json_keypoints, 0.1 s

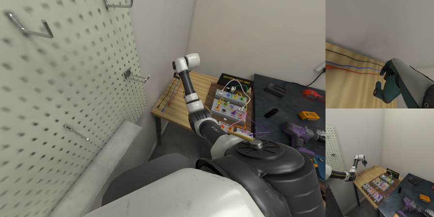R 595 -391 151, -2 -30 -95, 97 24 -10, 10, tips 18 29 106, 18 65 108, 6 43 75, -10 40 66, -21 39 59. Base. Head -22 53. Camera 64 -33 666, 55 -22 -81, -37 -93 0
{"arm": {"points": [597.7, -354.4, 265.6, 580.7, -394.1, 152.7, 609.2, -387.0, 149.7], "thumb": [17.6, 29.5, 106.5], "index": [17.6, 64.7, 107.8], "middle": [6.2, 43.3, 74.6], "ring": [-10.2, 40.1, 66.1], "little": [-21.4, 39.0, 59.5]}, "base": [0.0, 0.0, 0.000], "head": [-0.382, 0.931]}

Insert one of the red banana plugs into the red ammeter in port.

{"arm": {"points": [595.7, -350.6, 260.1, 577.5, -385.7, 145.9, 606.1, -377.3, 142.6], "thumb": [17.7, 28.6, 106.9], "index": [17.6, 65.1, 107.7], "middle": [6.2, 44.1, 74.1], "ring": [-10.3, 40.2, 65.9], "little": [-21.1, 39.1, 59.7]}}
